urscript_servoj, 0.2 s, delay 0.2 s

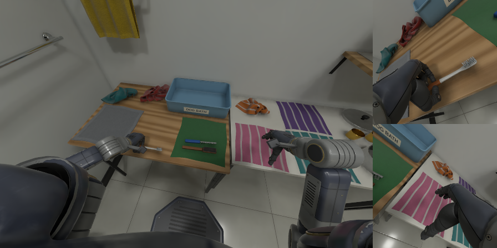R joints 73 29 -58 129 30 -102 9, 400 -281 143, 0 0 -100, 100 -2 0, 96, tips 15 -12 123, 21 106 124, 4 106 125, -13 107 122, -28 104 102. L joints 99 68 -123 120 26 -47 49, 373 305 10, 0 0 -100, -100 -4 0, 2, tips 17 -34 106, 18 -58 108, 6 -45 65, -10 -41 58, -21 -41 53. Torso joints 503. Base. Head 10 52. Camera 106 14 617, 61 11 -79, 17 -98 0
servoj([1.2776, 0.5059, -1.0163, 2.2478, 0.5268, -1.7747, 0.1570]) # right
rq_move(0) # right
set_thumb([0.015, -0.012, 0.123]) # right
set_index([0.021, 0.106, 0.124]) # right
set_middle([0.004, 0.106, 0.125]) # right
set_ring([-0.013, 0.107, 0.122]) # right
set_little([-0.028, 0.104, 0.102]) # right
servoj([1.7273, 1.1926, -2.1467, 2.0964, 0.4508, -0.8216, 0.8490]) # left
rq_move(249) # left
set_thumb([0.017, -0.034, 0.106]) # left
set_index([0.018, -0.058, 0.108]) # left
set_middle([0.006, -0.045, 0.065]) # left
set_ring([-0.010, -0.041, 0.058]) # left
set_little([-0.021, -0.041, 0.053]) # left
set_torso([0.503])
set_base([0.000, 0.000, 0.0000])
set_head([0.1757, 0.9058])

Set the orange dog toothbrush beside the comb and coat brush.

servoj([1.7209, 1.2253, -2.1118, 2.1291, 0.4958, -0.8452, 0.8471]) # left
rq_move(255) # left
set_thumb([0.018, -0.038, 0.105]) # left
set_index([0.019, -0.054, 0.106]) # left
set_ring([-0.010, -0.042, 0.058]) # left
set_little([-0.021, -0.041, 0.052]) # left
set_head([0.1781, 0.9038])
